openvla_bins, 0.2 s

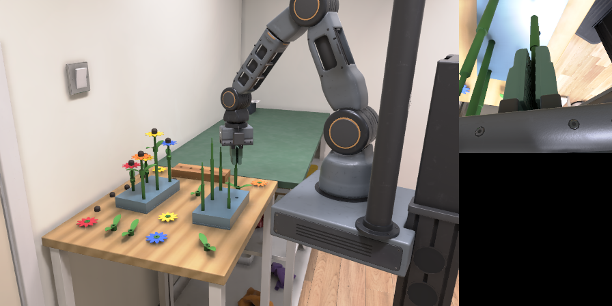R 20 20 1202, 0 97 25, 99 -4 16, 6. Base. Camera 544, 1 -95 -31

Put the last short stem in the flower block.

130 138 113 129 123 126 0 128 128 128
